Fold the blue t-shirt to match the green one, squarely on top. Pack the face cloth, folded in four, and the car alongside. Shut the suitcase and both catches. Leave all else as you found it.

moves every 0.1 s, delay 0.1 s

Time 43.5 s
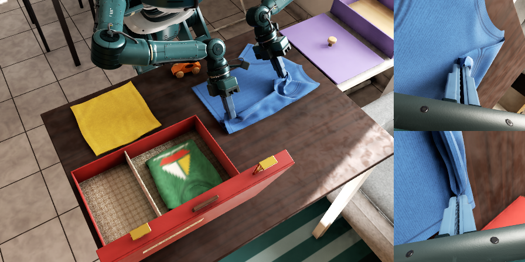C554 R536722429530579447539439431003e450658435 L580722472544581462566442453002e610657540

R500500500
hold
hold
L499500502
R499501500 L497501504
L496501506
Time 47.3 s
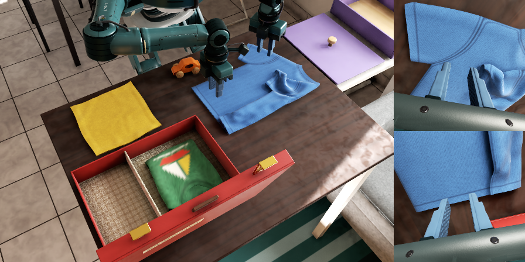C554 R523711447503600494550493414030e447651435 L566713492505600496581494441028e614654549

R499496501 L500497501501500501503
L500500500
L500500500500500500500
hold
hold
R496501505 L496500506
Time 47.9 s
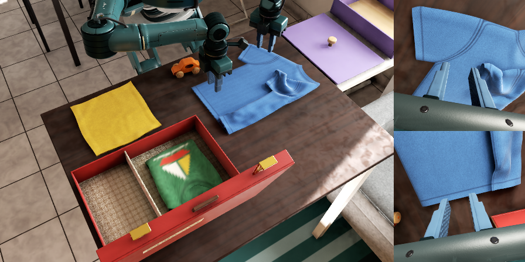C554 R522708448503600495550495413030e447650436 L566710493504600497581495441031e614653550

R492501511 L493501512500499500500
R489502515501500500500 L491501516500497501500
R488503516 L490503517501497501500
R487505517501500501500 L489504518501497501500
R487506517501500501500 L489505518501497501500
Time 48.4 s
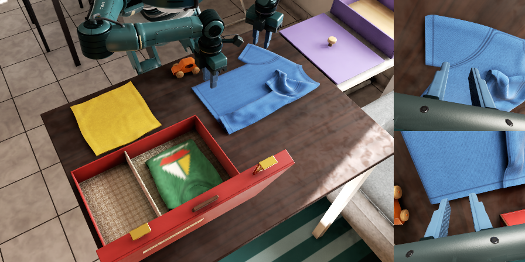C554 R518709454503600496550495413030e444651435 L562711499503600497582496443031e614653552

R488508516502500501500 L490507517501497501500
R490510514502500501500 L491508515501496501500e501501503
R492511511 L492509512501496501500e501500502
R494511509501500501500 L494509509501497501500
R495511506502500501500 L496510506501497501500
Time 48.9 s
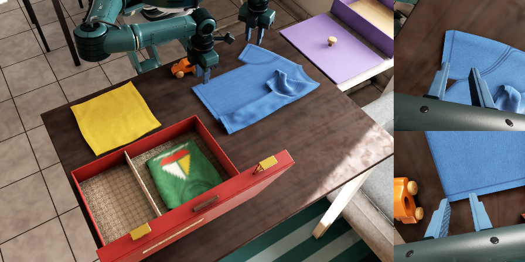C554 R512713462501600498550498413030e441652435 L557714507502600499586498449031e615654554

R498511503 L498510503501498501500
R499512500 L500512501501499501500
R500513500 L500513500
R500513500 L500513500
R500511500 L500511500
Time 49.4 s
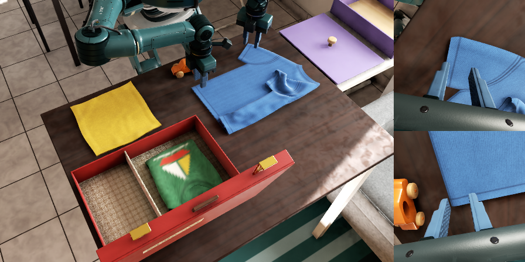C554 R511719463500600500550500413030e441656435 L556720509500600500587500451031e615657554

R500506500 L500506500
R500502500 L500502500
hold
hold
R500502500 L500502500
R500504500 L500505500
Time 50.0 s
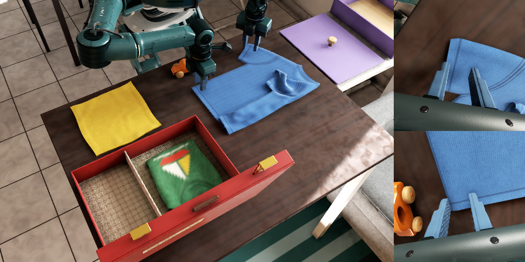C554 R511722463500600500550500413030e442657435 L556723509500600500587500451031e615659554

R500506500 L500507500
R500506500 L500507500
R500507501e501498500 L500507500
R500507501e502499500 L500507500
R500506500 L500507500
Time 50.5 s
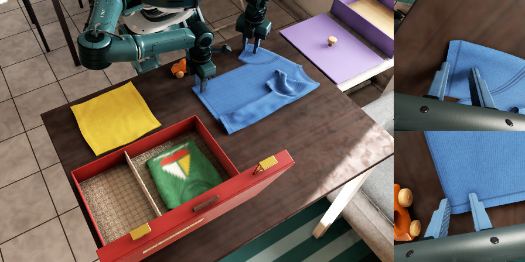C554 R511725463500600500550500413030e442658435 L556726509500600500587500451031e615661553

R500505500 L499506500
hold
L500504500
hold
R499503500500500501503
hold
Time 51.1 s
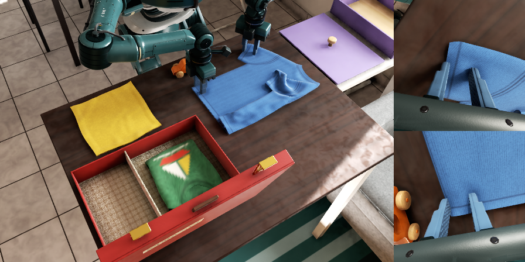C554 R511727463501600500550499413030e442658434 L556727509500600500587500451031e615661553

hold
R500503499501500500495 L501504499500500500497
R501503498501500500490 L502504499500500500490
R501503497 L503504499
R502504497500500501490 L504504499500499499497
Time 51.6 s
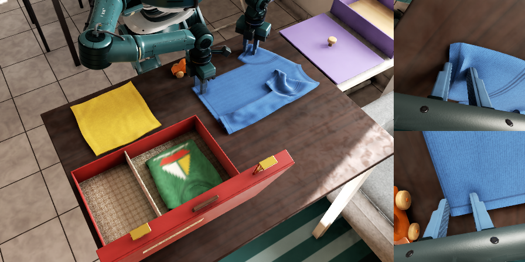C554 R511727463501600500550500413033e442658434 L556727509500600500587500451021e615662553

R502504497 L504504498
R501503497500500501490 L504504498500500500494
R500503498501500500490 L504504498
R501504498501500500490 L504503499500500500496
R501504498 L504503499
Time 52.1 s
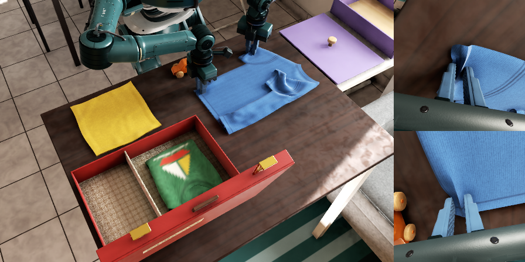C554 R512727462501600499550499413013e442658434 L557727508499600500587501451013e616662554

R501504498500500501497 L504503499500500499497
R501504497 L504503499
R501504498 L504503499
L503503499
hold
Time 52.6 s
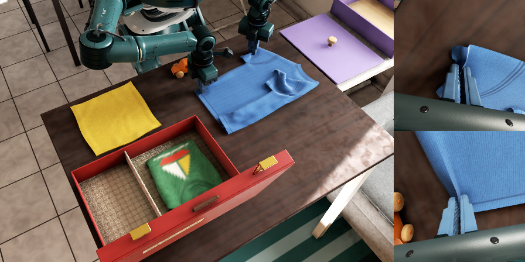C554 R513727461500600499550499413006e443659434 L558727508500600500587500451005e616662555

hold
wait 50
R500502499501500501500 L502498499501501500500
R500499499502500501500 L502494499501503500500
R500498499503500501500 L501490499501505501500
R500497499503500501500 L500487498502506501500
